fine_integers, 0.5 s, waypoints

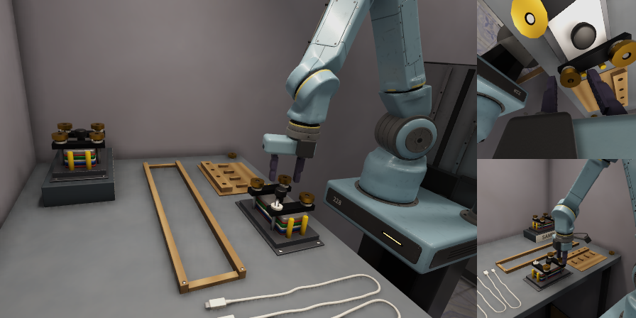R 407 16 88, 0 0 -100, 95 -32 0, 43. Camera 769 461 318, -42 -84 -34, -91 41 11
40702,1561,8825,-25564,-18259,57,4314

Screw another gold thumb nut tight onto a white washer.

41176,-520,8848,-12221,-28899,57,4313
